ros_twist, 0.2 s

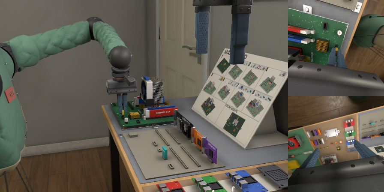R 576 -590 362, 0 0 -100, 0 100 0, 110. L 535 77 50, 0 0 -100, -100 0 0, 6. Base. Camera 324 -1054 435, 25 93 -28, 96 -26 -2

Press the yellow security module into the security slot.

right_twist: {linear: {x: 0.002, y: -0.001, z: -0.001}, angular: {x: 0.00, y: 0.00, z: 0.00}}
right_gripper: {position: 0.110}
left_twist: {linear: {x: -0.001, y: 0.002, z: -0.041}, angular: {x: 0.00, y: 0.00, z: 0.00}}
left_gripper: {position: 0.000}
cmd_vel: {linear: {x: 0.000, y: 0.000}, angular: {z: 0.00}}
